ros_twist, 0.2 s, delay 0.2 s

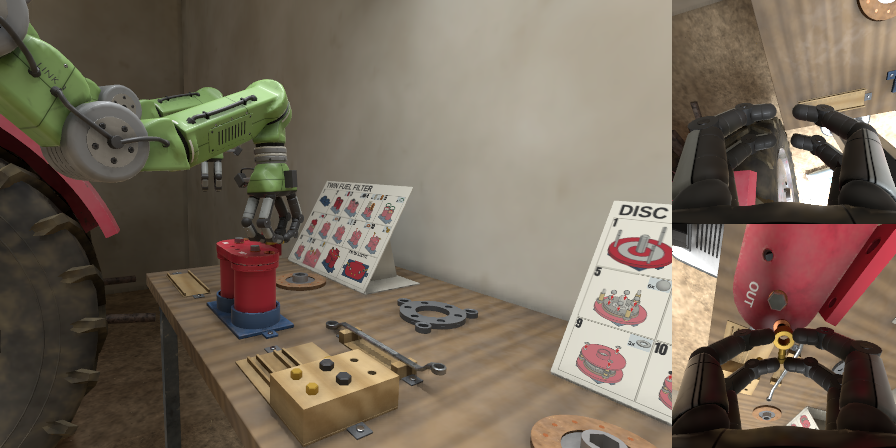R 503 -55 966, 4 -7 -100, 89 45 0, 16, tips 18 -16 130, 18 16 130, -18 7 131, -18 -13 131. L 529 459 1032, 0 0 -100, -24 -97 0, 15, tips 19 15 131, 18 -16 131, -18 -15 131, -18 16 131. Base. Camera 195 -734 1109, 54 83 -14, 84 -54 2

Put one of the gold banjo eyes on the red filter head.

right_twist: {linear: {x: 0.000, y: -0.004, z: -0.014}, angular: {x: 0.00, y: 0.00, z: 0.05}}
right_gripper: {position: 0.001}
right_thumb: {thumb_x: 0.000, thumb_y: 0.000, thumb_z: 0.000}
right_index: {index_x: 0.000, index_y: 0.000, index_z: 0.000}
right_middle: {middle_x: 0.000, middle_y: 0.000, middle_z: 0.000}
right_ring: {ring_x: 0.000, ring_y: 0.000, ring_z: 0.000}
left_twist: {linear: {x: 0.000, y: -0.002, z: 0.001}, angular: {x: 0.00, y: 0.00, z: 0.00}}
left_gripper: {position: 0.015}
left_thumb: {thumb_x: 0.000, thumb_y: 0.000, thumb_z: 0.000}
left_index: {index_x: 0.000, index_y: 0.000, index_z: 0.000}
left_middle: {middle_x: 0.000, middle_y: 0.000, middle_z: 0.000}
left_ring: {ring_x: 0.000, ring_y: 0.000, ring_z: 0.000}
cmd_vel: {linear: {x: 0.000, y: 0.000}, angular: {z: 0.00}}
